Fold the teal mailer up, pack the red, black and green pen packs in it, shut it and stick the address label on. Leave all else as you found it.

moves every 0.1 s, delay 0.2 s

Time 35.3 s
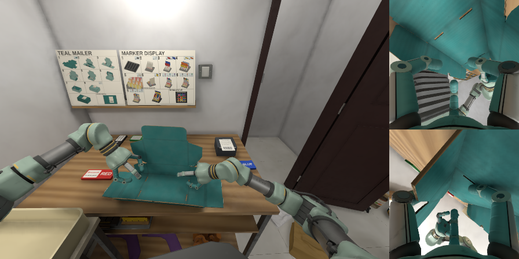C530 R490629357422553533473519406067t500458645i534520646m463522646e596612303 L440614343553584491515500599050t500535637i528484633m472484633e384571283 E488530

Ri531508498 L488499504494481491500t500500497i502499500m499499500
Ri531508497 L487499504494481492500t500503497i505497502m495497502
Ri531508497 L487499504494481492500
Ri531509497 L487500504495480491500t500500499
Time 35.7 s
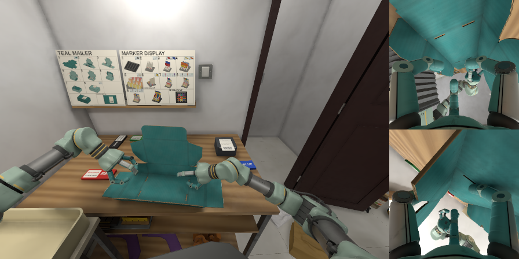C530 R490629357422553533473519406067t500457645i535520646m463522646e596612303 L435614345563577500491508599045t500532635i526485632m474485632e380576278 E488530

Ri531509497 L487500506495480491500
Ri532509496 L486503508495481491500m499500500
L483511516497484492500t500500499
L480522524500488493500
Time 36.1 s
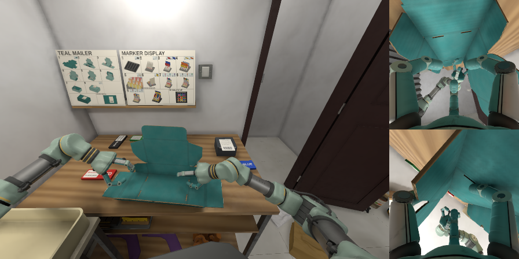C530 R490629357422553533473519406068t500457645i535520646m463522646e596612303 L430614347570570512468517593047t500532633i527485632m473484632e377581272 E488530

L480531532505495497500
L483535535508502500500
L489527526507505502500
L496513513
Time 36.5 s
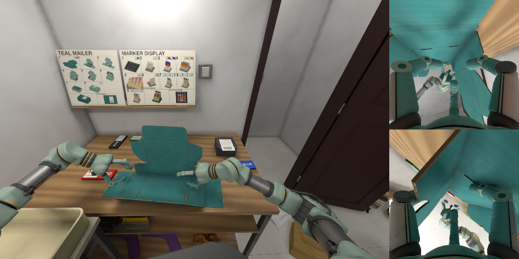C530 R490629357422553533473519406068t500458645i536521646m463522646e596612303 L423623357574564522458518589048t500532633i527484632m472484632e379586273 E488530

hold
Rt500503499i532509496
hold
L501499500
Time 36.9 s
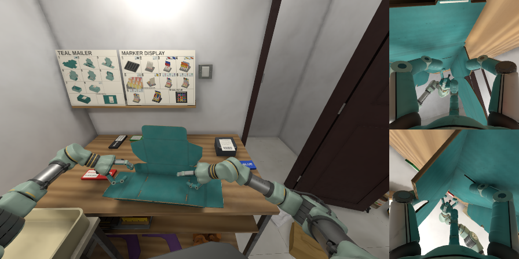C530 R490629357422553533473519406069t500457645i536521646m463522646e596612303 L420628362574564522461514591048t500532633i527484632m472484632e385586279 E488530

L505501511504503501500
L511503526509507503500
L520503523509511503500
L529500503503512502500
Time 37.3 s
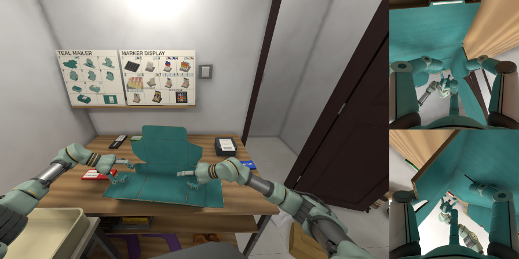C530 R490629357422553533473519406069t500457645i537520646m463522646e596612303 L421628364574564522463511592048t500532633i527484632m472484632e386586280 E488530

Ri532510497 L529496480496509500500
L522494467491505498500
L518493465487500498500
Rt500503500i531510496 L522493468485497498500e487510485
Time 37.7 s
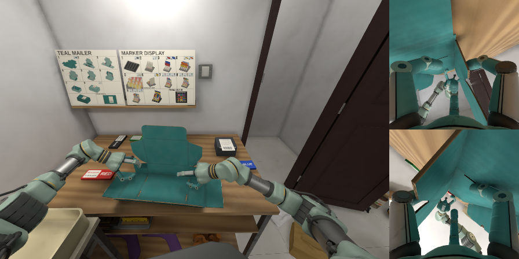C530 R490629357422553533473518406069t500457645i537521646m463522646e596612303 L430629364575565514475508597048t500532633i527484632m472484632e393585287 E488530

L530494475485494498500t500499500
L536495483486492498500t500498500
L539495492488491499500
L541496498489490499500
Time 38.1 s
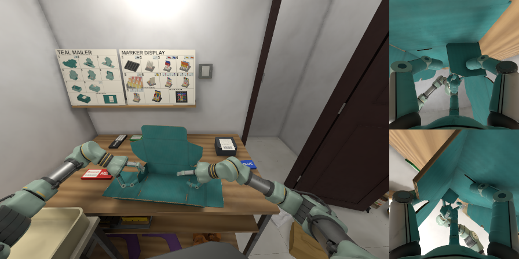C530 R490628357422553533473519406069t500458645i537521646m463522646e596611304 L439626353576565506471526592048t500533633i527484632m472484632e387588280 E488530

Ri530510496 L524497500492495501500
L492498499496506504500
L465495492499513507500
L454490482500513508500
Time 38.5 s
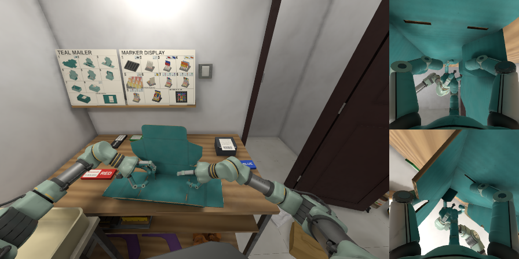C530 R490628357422553533473519406069t500457645i537521646m463522646e596612304 L450625352576565504463537585047t500531633i527484632m472484632e389591281 E488530

L454485471500509508500
L457482464500506508500t500501500
L464486458500503507500
L474495453500500505500
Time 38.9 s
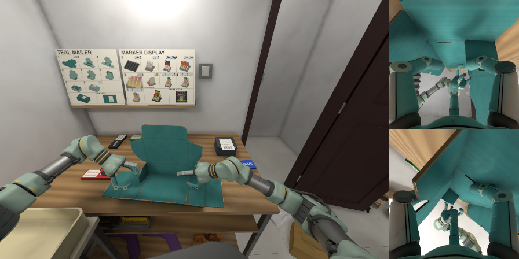C530 R490628357422553533473519406069t500457645i537521646m463522646e596612303 L434622344569573494472534590047t500531633i527484632m472484632e384582280 E488530

Ri530509496 L487513461500497502500
L499532482500494498500
L506538506499494496500
Rt500502499 L509531525499496495500
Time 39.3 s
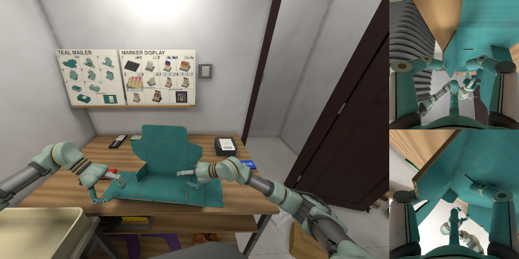C530 R490628357422553533473519406069t500457645i537521646m463522646e596612304 L425622330564576495469532590047t500532632i527484632m472484632e372579266 E488530

L510515534500500497500
L512502537500502498500
Ri530510497 L517494533500503499500
Rt500503500 L525492528500503500500
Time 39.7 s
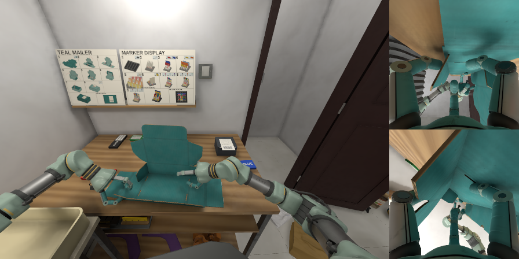C530 R490628357422553533473519406069t500457645i537521646m463522646e596612304 L428633338569572496468535588048t500532632i528484633m472484632e377586269 E488530

L532495519500503500500
L537499511
L539503504
Ri529510497 L540504502
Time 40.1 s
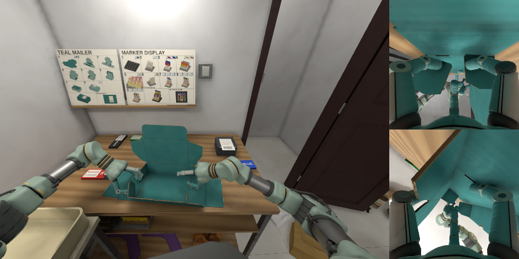C530 R490628357422553533473519406069t500457645i537521646m463522646e596612304 L437631348569572493472536589049t500532632i529484633m472484632e386584281 E488530

L539503501
L536499501i499500500
Rt500504500 L528497500t500504507i507495511m493495510
L517497500t500517514i516490516m486492514
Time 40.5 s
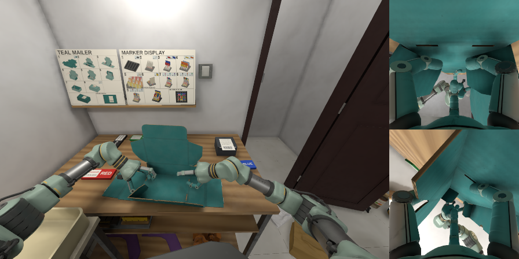C530 R490628357422553533473519406069t500457645i537521646m463522646e596612304 L451632349569572493472535589048t500532632i528485633m472484632e392588285 E488530

Rt500504499 L508499500t500526513i527483514m479488512
L503500500t500533507i529482506m481489506
L490497501t500499498i492504493m514508487
L468494502500500499500t500494497i498503498m511506497
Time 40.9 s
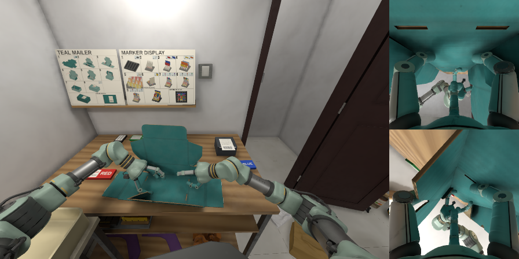C530 R490628357422553533473519406069t500457645i536521646m463522646e596612304 L457631349569572493472535589086t500551646i544473648m456475646e394589286 E488530

L448491504t500499500i498503498
L440486504499499500500t500497502i499501501m506504494
Ri530509497 L444487502497497505500t500490496i490506493m505503494
L452490499495494511500t500488496i490506495
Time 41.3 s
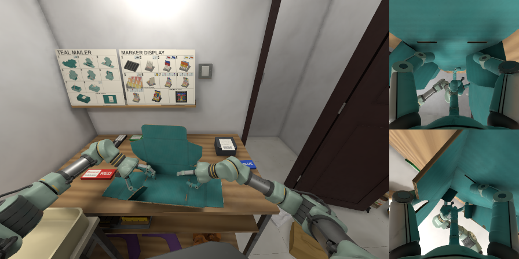C530 R490628357422553533473519406069t500458645i536522646m463522646e596612304 L444629350570571493472536589080t500552646i544474646m464479642e391586285 E488530

L461494496493492516500t500490493i489506491m503501496
L468497494492491518500t500494494i495503494m502501497
Rt500503500 L472498494492491518500t500495494i495503494e496487498
L474499494493491518500t500497496i497502495
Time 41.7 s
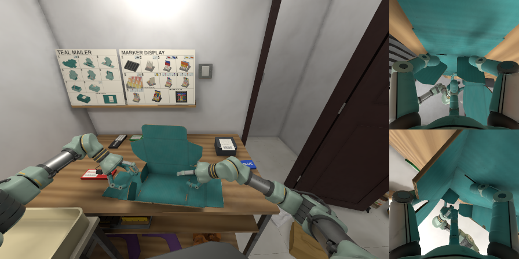C530 R490628357422553533473519406069t500458645i537521646m463522646e596612304 L426626350560580493460537584057t500539641i532481639m471483635e387577284 E488530

L475499494493491518500t500497497
L475499494492491518500t500498497
Rt500503499i530509497 L474499494492491518500t500495499i496503499m504503498
L474500494493491518500t500491498i487508493m513508493
